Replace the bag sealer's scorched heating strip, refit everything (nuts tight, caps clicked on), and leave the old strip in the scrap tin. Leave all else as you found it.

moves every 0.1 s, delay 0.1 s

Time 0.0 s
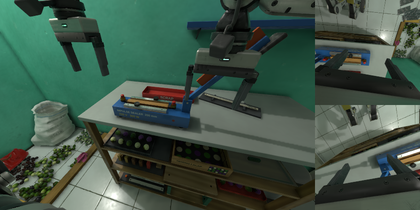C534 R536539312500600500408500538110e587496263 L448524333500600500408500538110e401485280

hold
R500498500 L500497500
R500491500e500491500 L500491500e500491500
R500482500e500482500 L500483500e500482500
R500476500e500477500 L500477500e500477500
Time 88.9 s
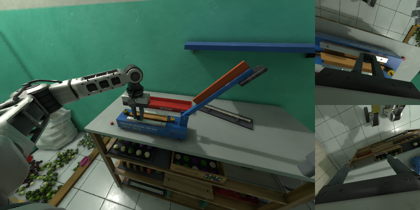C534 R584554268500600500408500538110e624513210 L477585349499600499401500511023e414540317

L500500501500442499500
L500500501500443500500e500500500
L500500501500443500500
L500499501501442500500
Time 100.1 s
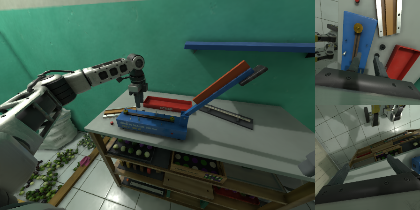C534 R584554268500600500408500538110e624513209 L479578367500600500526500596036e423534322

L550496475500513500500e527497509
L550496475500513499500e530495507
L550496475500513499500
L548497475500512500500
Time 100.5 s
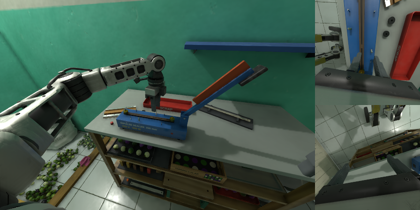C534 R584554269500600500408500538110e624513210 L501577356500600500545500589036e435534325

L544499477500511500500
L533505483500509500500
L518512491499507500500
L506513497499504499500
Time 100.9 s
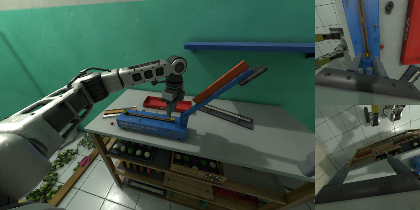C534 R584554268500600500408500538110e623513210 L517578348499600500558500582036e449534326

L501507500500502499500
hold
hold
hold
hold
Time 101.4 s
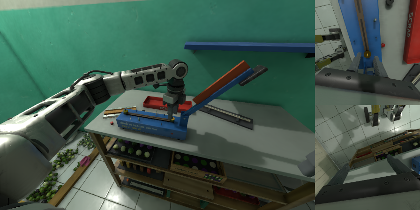C534 R584554268500600500408500538110e624513209 L518580347500600500560500580036e450536326

L500503500500499500500
L499506500
L499511500
L500514501
L500512500
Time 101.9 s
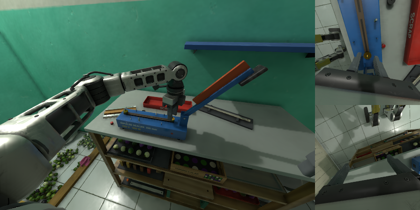C534 R584554268500600500408500538110e624513209 L518583347500600500560500580036e449537326

L500508500
hold
hold
hold
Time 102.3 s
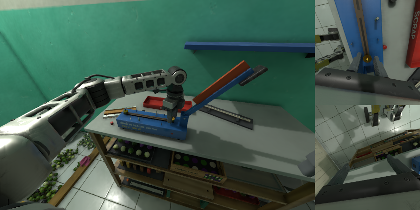C534 R584554268500600500408500538110e624513209 L518586347500600500560500580036e449539326

L500500500500500500464
hold
hold
hold
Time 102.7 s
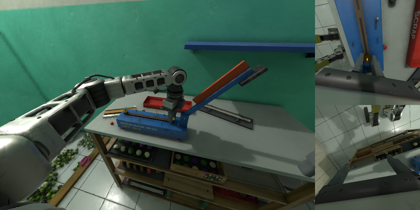C534 R584554268500600500408500538110e624513209 L518586347500600500560500580022e449539326

L500500500500488500500e499498500
L500500500500468500500
L500500500500453500500
L500500500500448500500e500500500
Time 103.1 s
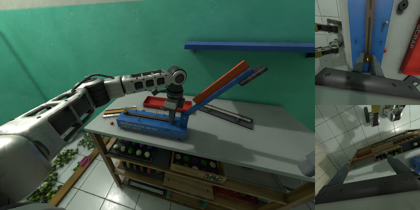C534 R584554268500600500408500538110e624513210 L518586347500600500533500594022e449538326

L500500500500447500500
L500500500500447500500
L500500501500447500500
L500500501500447500500e500500500
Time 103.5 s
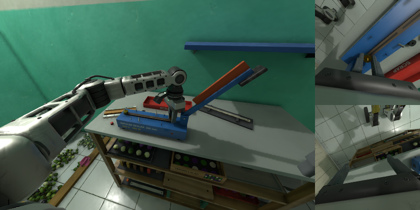C534 R584554269500600500408500538110e624513210 L518587347500600500457500590022e449539326

L500500501500447500500
L500500501500447500500
L500500501500447500500
L500500501500448500500e500499500
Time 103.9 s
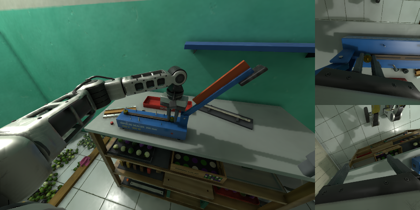C534 R584554268500600500408500538110e624513210 L518586347500600500406500534022e449540326

L500500502500459500500
L500500502500479500500
hold
hold
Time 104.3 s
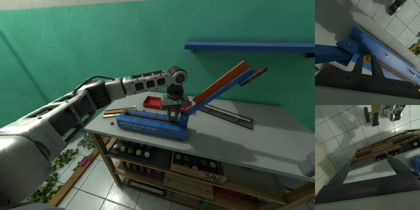C534 R584554269500600500408500538110e624513210 L518586347500600500401500488022e450540326

L500500500
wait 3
L500500500500500500512
hold
hold
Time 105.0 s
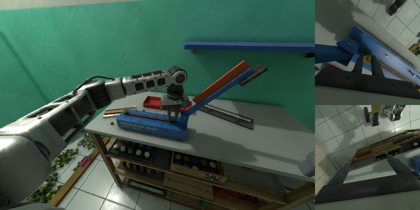C534 R584554268500600500408500538110e624513209 L518586347500600500401500487030e450540326

hold
L500500500500502500500
L500500501500520500500
L499500501500543500500
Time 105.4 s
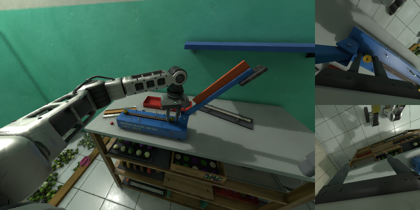C534 R584554268500600500408500538110e624513209 L518586347500600500400500492034e450540326

L500500501500556500500
L500500501500558500500
L500500500500559500500e498496500
L500500500500559500500
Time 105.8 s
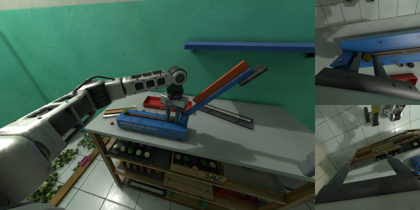C534 R584554268500600500408500538110e624513209 L518586347500600500425500566034e450540326

L500500500500559500500
L500500500500559500500
L500500500500559500500e499497500
L499500500500559500500
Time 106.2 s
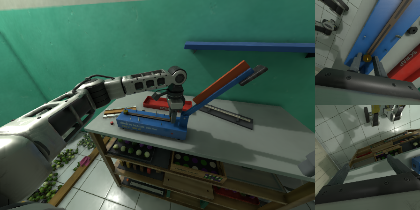C534 R584554268500600500408500538110e624513209 L518586347500600500502500600034e449539326

L500500500500559500500
L500500500500560500500
L500500500500560500500e499497500
L500500500500559500500
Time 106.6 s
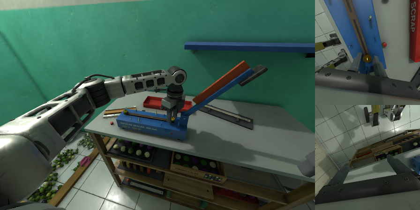C534 R584554268500600500408500538110e624513209 L518586347500600500578500562034e449538326

L500500500501559500500
L500500500500559500500
L500500500500559500500e499497500
L501500500500558500500
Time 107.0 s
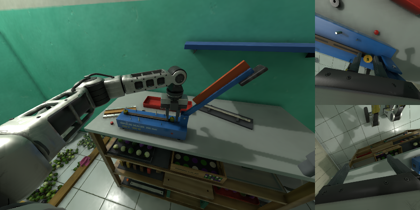C534 R584554268500600500408500538110e624513209 L518586347500600500598500481034e449538326

L500500500500540500500
L500500500500516500466
hold
hold
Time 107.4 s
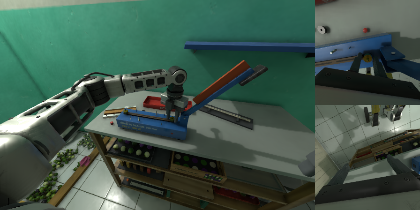C534 R584554268500600500408500538110e624513209 L518586347500600500579500438022e449537326

hold
L499500500500498500500
L499500500500480500500
L499500500500458500500e499500500
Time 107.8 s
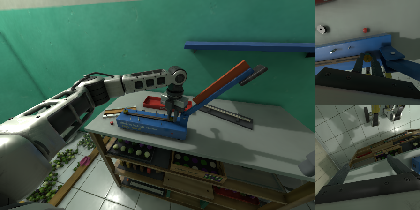C534 R584554268500600500408500538110e623513209 L518586347500600500581500442022e449537326

L499500500500445500500
L499500500500441500500
L499500500500440500500e499498500
L499500500500440500500
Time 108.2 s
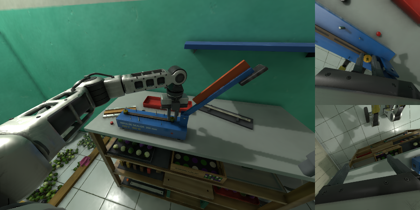C534 R584554268500600500408500538110e623513209 L518586347500600500598500518022e449537326

L500500500500441500500
L500500500500441500500
L500500500500441500500
L500500500500441500500e500500500
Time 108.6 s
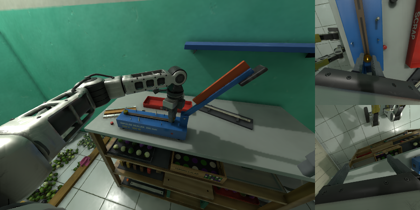C534 R584554268500600500408500538110e624513209 L518586347500600500549500587022e449538326

L500500500500441500500
L500500501500441500500
L500500501500441500500
L500500501500440500500e500500500
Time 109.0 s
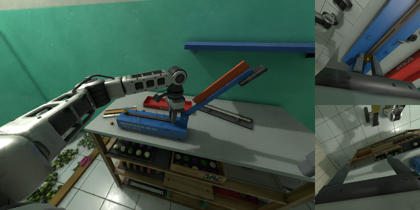C534 R584554268500600500408500538110e624513210 L518586347500600500466500594022e449539326

L500500501500440500500
L500500501500441500500
L500500501500441500500
L500500501500442500500e501501500
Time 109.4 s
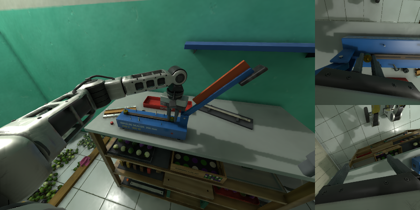C534 R584554268500600500408500538110e624513210 L518586347500600500406500534022e450539326

L500500501500460500500
L499500501500483500500
hold
hold
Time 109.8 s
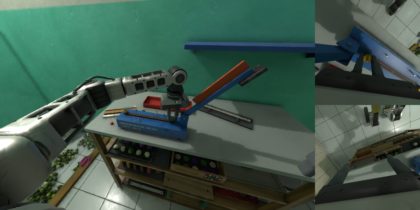C534 R584554269500600500408500538110e624513210 L518586347500600500401500487022e450540326

L500500501500500500512
hold
hold
L500500500
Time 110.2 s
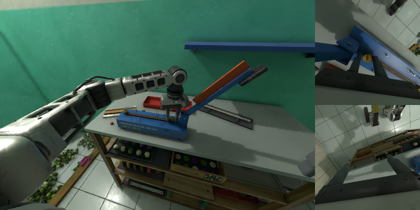C534 R584554268500600500408500538110e624513209 L518586347500600500401500487034e450540326

L500500500500502500500
L500500500500520500500
L500500500500543500500
L500500500500556500500
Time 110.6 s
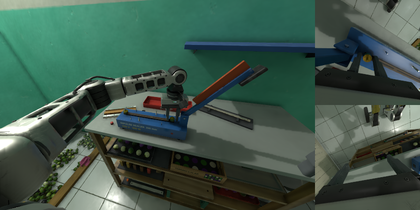C534 R584554268500600500408500538110e624513209 L518586347500600500400500507034e450540326

L500500500500559500500e498496500
L500500500500559500500
L500500500500559500500
L500500500500559500500
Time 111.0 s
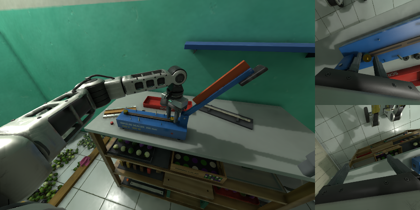C534 R584554268500600500408500538110e624513209 L518586347500600500441500581034e449539326

L500500500500559500500e499497500
L500500500500559500500
L500500500500559500500
L500500500500559500500
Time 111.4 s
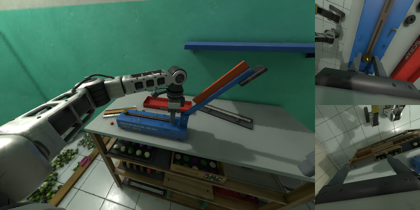C534 R584554269500600500408500538110e624513210 L518586347500600500524500597034e449538326

L500500500500559500500e499497500
L500500500500559500500
L500500500501559500500
L500500500500560500500
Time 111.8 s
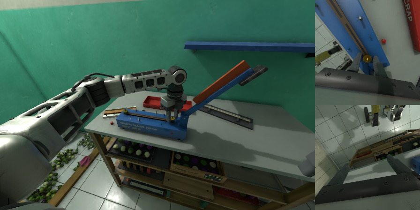C534 R584554268500600500408500538110e624513209 L518586347500600500589500545034e449537326

L500500500500560500500e499497500
L500500500500559500500
L500500500500557500500
L500500500500539500500
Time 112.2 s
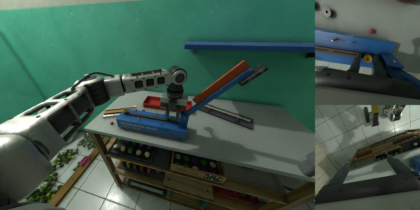C534 R584554268500600500408500538110e624513210 L518586347500600500592500460034e449537326

L500500500500517500466
hold
hold
hold
L499500500500498500500
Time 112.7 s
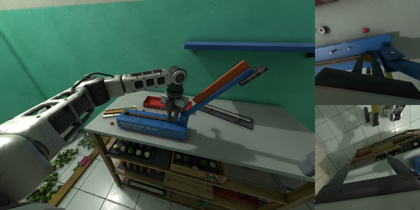C534 R584554268500600500408500538110e624513210 L518586347500600500579500438022e449537326

L499500500500480500500
L499500500500457500500e499499500
L499500500500444500500
L499500500500441500500
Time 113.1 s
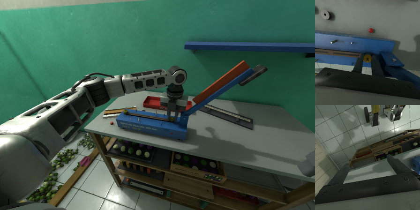C534 R584554269500600500408500538110e624513209 L518586347500600500597500475022e449537326

L499500500500440500500e499500500
L499500500500440500500
L500500500500441500500
L500500500500441500500
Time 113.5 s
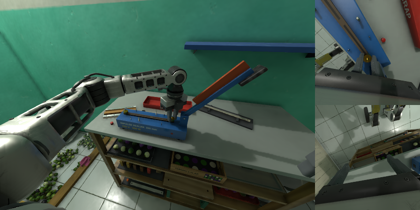C534 R584554268500600500408500538110e624513209 L518586347500600500581500558022e449537326

L500500500500441500500e500500500
L500500500500441500500
L500500500500441500500
L500500500500440500500e500500500
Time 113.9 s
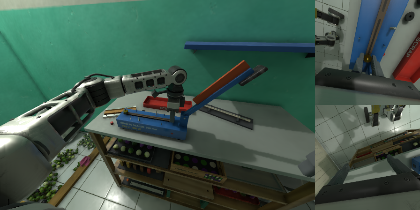C534 R584554268500600500408500538110e624513210 L518586347500600500508500600022e449538326

L500500501500440500500
L500500501500441500500
L500500501500441500500
L500500501500441500500e501502500
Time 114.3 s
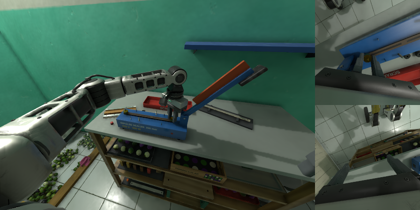C534 R584554269500600500408500538110e624513210 L518586347500600500429500570022e449539326

L500500501500441500500
L500500501500442500500
L500500501500460500500e500499500
L500500501500483500500
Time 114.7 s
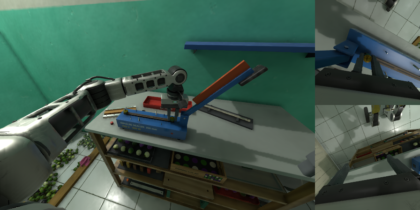C534 R584554268500600500408500538110e624513210 L518586347500600500400500495022e450540326

hold
hold
L499500501500500500512
hold
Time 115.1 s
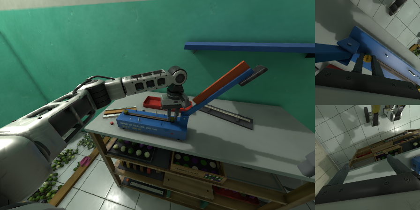C534 R584554269500600500408500538110e624513210 L518586347500600500401500487022e450540326

hold
hold
L501500500500502500500
L501500500500520500500
L500500500500543500500
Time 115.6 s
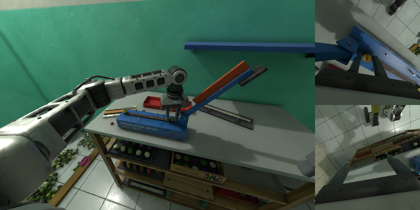C534 R584554268500600500408500538110e624513209 L518586347500600500401500488034e450540326

L500500500500556500500
L500500500500559500500
L500500500500559500500e498496500
L500500500500559500500
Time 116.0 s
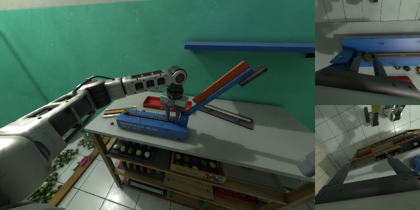C534 R584554268500600500408500538110e624513209 L518586347500600500418500558034e450540326

L500500500500559500500
L500500500500559500500
L500500500500559500500e499497500
L500500500500559500500
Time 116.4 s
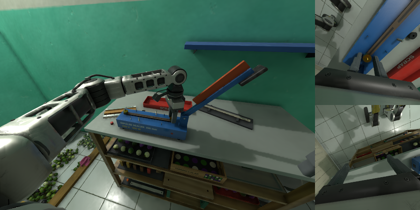C534 R584554268500600500408500538110e624513209 L518586347500600500491500600034e449539326

L500500500500559500500
L500500500500559500500
L500500500500559500500e499496500
L500500500500559500500
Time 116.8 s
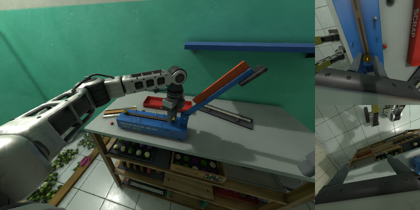C534 R584554268500600500408500538110e624513209 L518586347500600500571500571034e449538326

L500500500501559500500
L500500500500559500500
L500500500500559500500
L500500500500558500500e499497500
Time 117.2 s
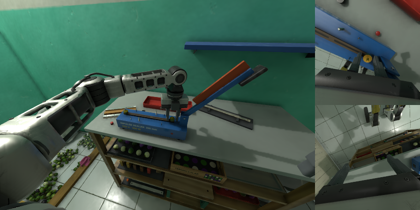C534 R584554268500600500408500538110e624513209 L518586347500600500600500492034e449537326

L500500500500540500500
L500500500500517500466
hold
hold
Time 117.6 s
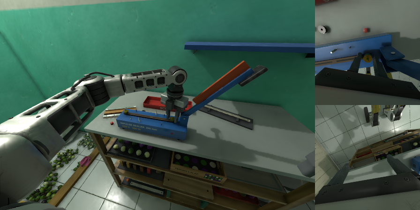C534 R584554268500600500408500538110e624513209 L518586347500600500579500438023e449537326

hold
L499500500500498500500
L499500500500480500500
L499500500500457500500
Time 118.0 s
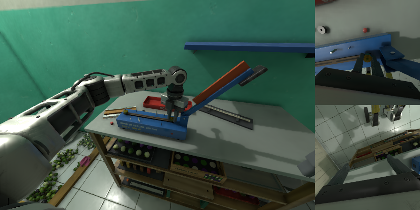C534 R584554268500600500408500538110e624513209 L518586347500600500579500439022e449537326

L499500500500444500500
L499500500500441500500e499500500
L499500500500441500500
L499500500500440500500
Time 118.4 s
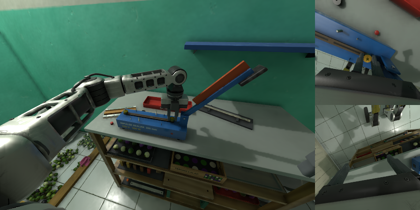C534 R584554268500600500408500538110e624513209 L518586347500600500600500507022e449537326

L500500500500440500500e500499500
L500500500500441500500
L500500500500441500500
L500500500500441500500
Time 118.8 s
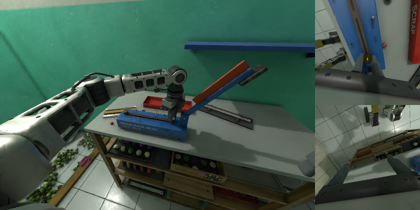C534 R584554268500600500408500538110e624513209 L518586347500600500559500581022e449537326

L500500500500441500500
L500500501500441500500e500499500
L500500501500440500500
L500500501500440500500
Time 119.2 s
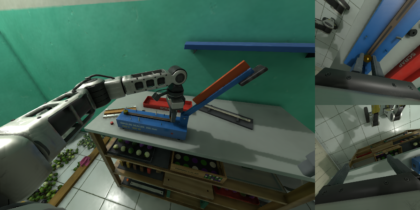C534 R584554268500600500408500538110e624513210 L518586347500600500476500597022e449538326

L500500501500441500500
L500500501500441500500e501502500
L500500501500441500500
L500500501500442500500
